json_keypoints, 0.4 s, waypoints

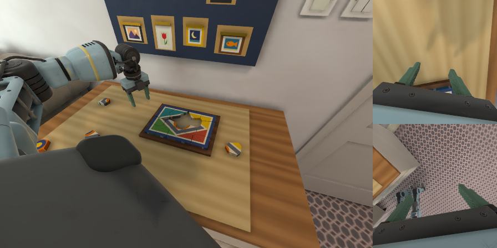R 376 -446 333, 0 0 -100, 0 -100 0, 110. L 458 598 68, 1 0 -100, 100 -2 1, 69. Base. Head 43 46. Camera 197 55 477, 51 48 -71, 68 -73 0
{"right": {"points": [375.9, -446.2, 453.0, 376.1, -381.1, 333.0, 376.1, -511.1, 332.9]}, "left": {"points": [456.4, 598.2, 188.3, 502.4, 596.9, 68.8, 412.9, 598.9, 67.8]}, "base": [0.0, 0.0, 0.000], "head": [0.749, 0.796]}

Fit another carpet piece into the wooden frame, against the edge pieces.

{"right": {"points": [376.0, -446.0, 453.0, 376.2, -381.0, 333.0, 376.2, -511.0, 333.0]}, "left": {"points": [384.8, 727.9, 187.3, 428.8, 715.6, 67.6, 342.8, 740.3, 66.9]}, "base": [-0.1, 0.2, 0.000]}
